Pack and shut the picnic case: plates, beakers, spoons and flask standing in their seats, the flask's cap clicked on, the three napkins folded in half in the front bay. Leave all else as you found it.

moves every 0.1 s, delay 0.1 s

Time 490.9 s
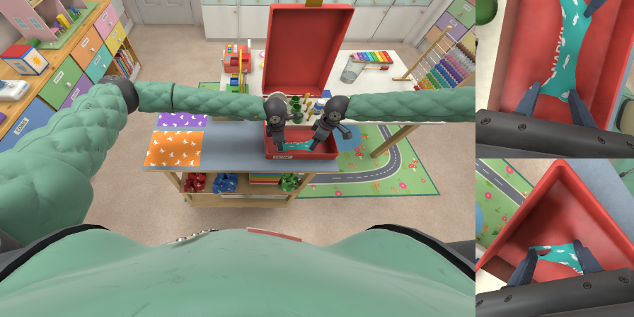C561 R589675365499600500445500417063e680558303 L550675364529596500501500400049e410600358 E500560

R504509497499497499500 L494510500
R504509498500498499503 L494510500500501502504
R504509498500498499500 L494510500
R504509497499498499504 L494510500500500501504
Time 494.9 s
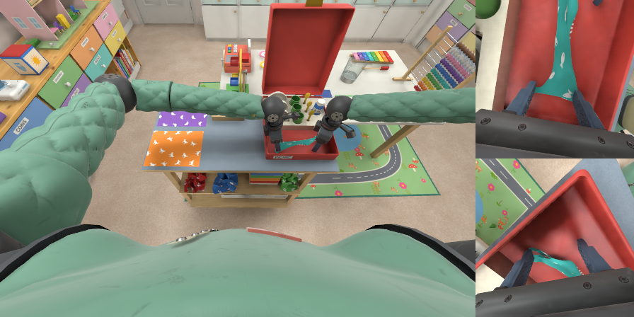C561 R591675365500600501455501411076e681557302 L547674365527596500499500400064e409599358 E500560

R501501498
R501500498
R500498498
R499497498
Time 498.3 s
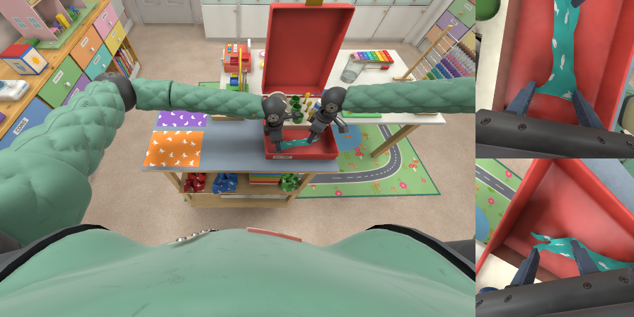C561 R586671370500600500436500423055e677556307 L547674365527596500499500400064e409598358 E500560

R499507499
R499509499
R500510499 L500509499
R500509499
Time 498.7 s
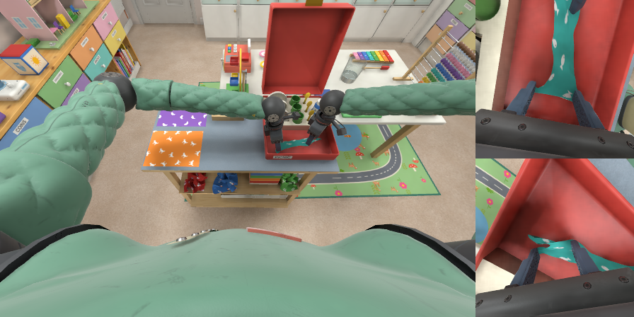C561 R586674370500600500435500424055e677557307 L547674365527596500499500400064e409598358 E500560

R500507499
R500509499500500500503
R501509498500499499500
R501509497501499499503
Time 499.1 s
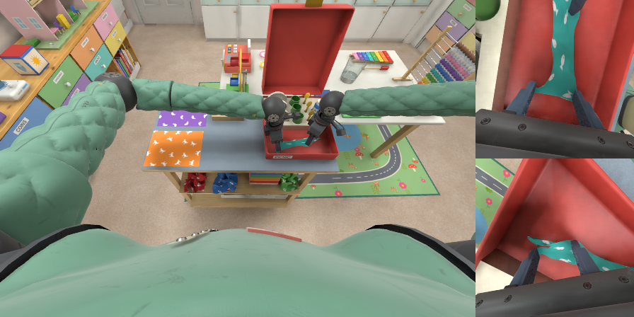C561 R586675371500600500435500424057e677558308 L548675365527596500499500400064e409598358 E500560

R502509496500499500500 L499510499
R503509495500498499504
R503509495
R503509495500499499503
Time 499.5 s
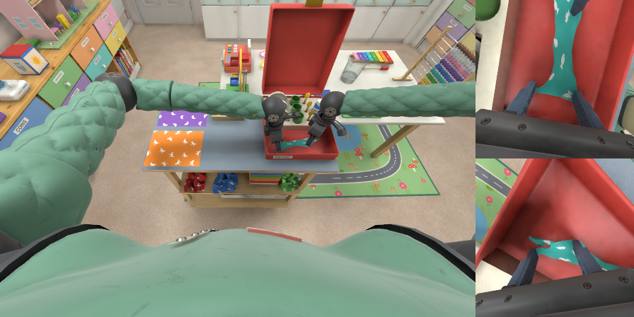C561 R587675370499600500437500422061e677558308 L548674365527596500499500400064e409598358 E500560

R503509494500499499500
R503509494500498499503
R504509494 L498510499
R504509494500499499504 L498509499500500500503
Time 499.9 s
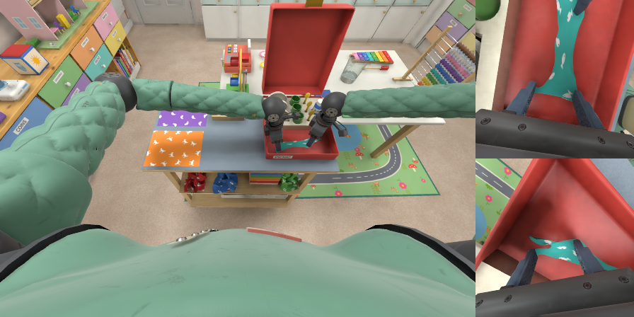C561 R587675370499600501439500421064e678558307 L548674365527596500499500400064e409598358 E500560

R504509494500499499500 L498509499500500500503
R503509494500499498503
R503509494499499498500
R503509494499498499503
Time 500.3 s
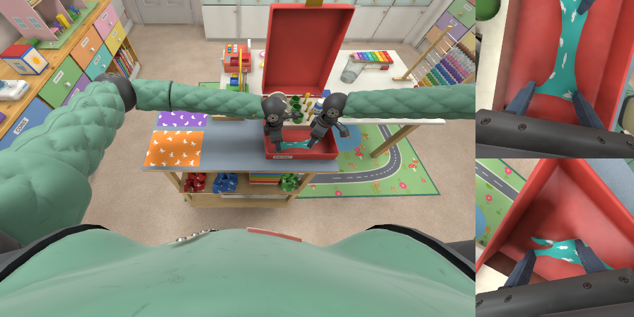C561 R588675369499600500439500420068e679558305 L548674365528596500499500400065e409599358 E500560

R504509494
R504509494500499499503 L497510499
R504509494
R504509494
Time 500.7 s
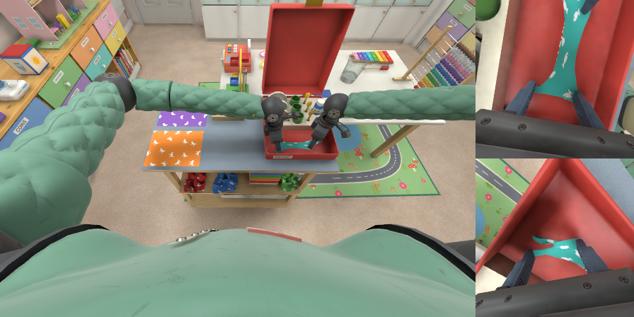C561 R589675368499600501441500419072e679558304 L548674365528596500499500400065e409599358 E500560

R503509495500499498500
hold
hold
R502508496500500498500 L498509499
R502508496500501498497 L498509499500500501490
